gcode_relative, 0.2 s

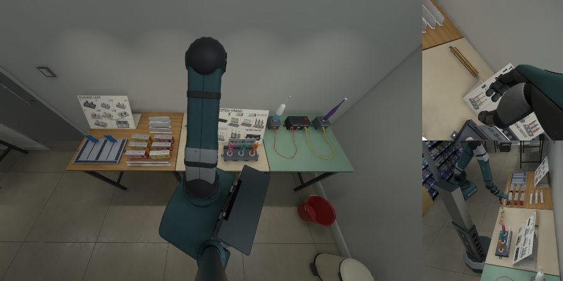R 202 -354 313, -10 -5 -99, 48 -87 0, 30, tips 15 25 125, 24 69 125, 6 69 125. Base. Head -64 57. Camera -29 110 1055, 24 -48 -84, -90 -44 0

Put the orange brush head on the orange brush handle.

G91 G1 X19.8 Y25.8 Z-33.9 A0.2 B0.2 C4.1 S29.3
